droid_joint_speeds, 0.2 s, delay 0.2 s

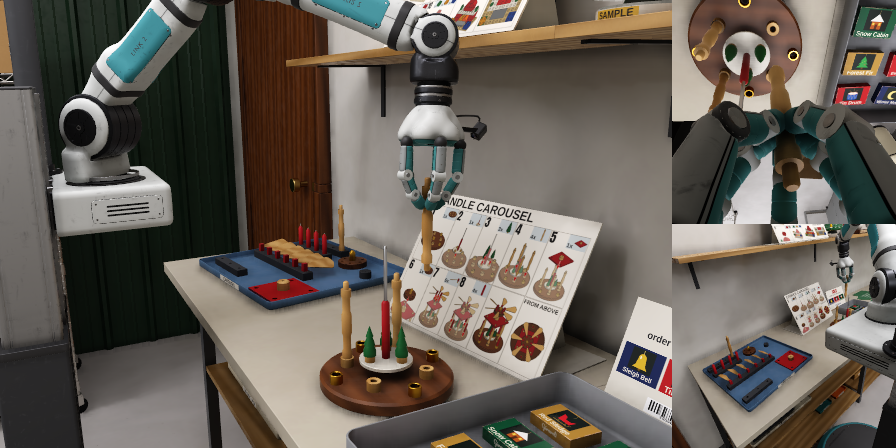R joints 40 37 77 -10 68 104, 512 -435 323, -12 -11 -99, -76 -63 16, 9, tips 0 -11 146, 11 -3 146, 8 10 147, -7 11 146, -11 -3 147. Torso joints 816. Base. Camera -14 -1262 506, 39 89 -22, 91 -41 -2

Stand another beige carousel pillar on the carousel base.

[0.00, 0.00, 0.00, 0.00, 0.00, 0.00, 1.00, 0.000, 0.000, 0.000, 0.000, 0.000, 0.000, 0.000, 0.000, 0.000, 0.000, 0.000, 0.000, 0.000, 0.000, 0.000, 0.000, 0.000, -0.004, 0.00]
